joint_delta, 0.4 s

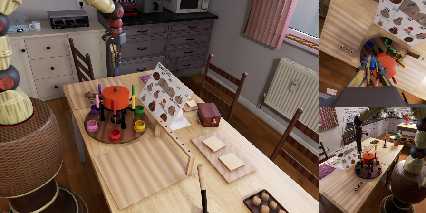R joints 8 6 26 90 0 57 -18, 578 -71 333, 0 0 -100, 18 -98 0, 13. Torso joints 249. Base. Camera -231 -1028 927, 65 50 -57, 65 -75 7

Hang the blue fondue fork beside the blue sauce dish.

R500505507503500486500488 B500500500
